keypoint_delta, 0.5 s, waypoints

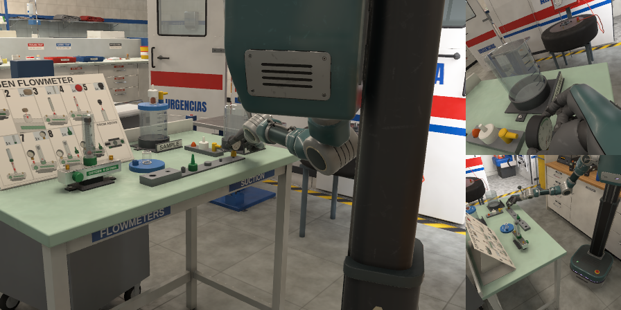R 14 338 1472, -65 53 55, 65 0 76, 27, tips 15 18 124, 14 75 125, 6 44 69, -10 40 61, -21 40 55. Base. Camera 395, 1 25 97, 100 -2 0

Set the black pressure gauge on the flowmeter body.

R438473438510500512491500490t501515497i502485497m500500495r500501495l499501496 B500500500
